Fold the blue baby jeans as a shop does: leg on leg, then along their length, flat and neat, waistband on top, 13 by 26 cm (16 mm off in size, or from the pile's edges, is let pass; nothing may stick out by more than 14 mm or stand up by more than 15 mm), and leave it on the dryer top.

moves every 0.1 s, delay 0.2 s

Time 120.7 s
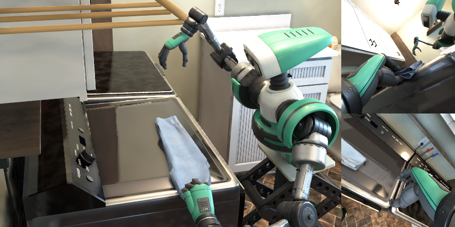C525 R506649687501600501404501473068t515505624i521588625m504588626r488589622l472590609e563658746 L522691521475538589510593464001t515464626i524448626m507449627r490460563l479461557e598710516

L500498500l500500498
L500494501498500500500r500499497l500499498
L500490502496500499500l500499498
L500489503494500499500l500499498e503492493
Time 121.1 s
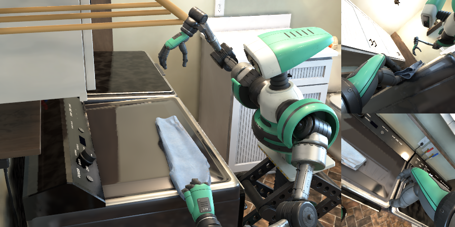C525 R506649687501600501404501473068t515505624i521588625m504588626r488589622l472590609e563658746 L522691521475538589510593464001t515464626i523448626m507448627r490460559l479460554e598710516

L499488504494500499500r500499499
L499487505494500499500l500499499
L499485505494500498500r499499499
L499484506493500498500r499499499
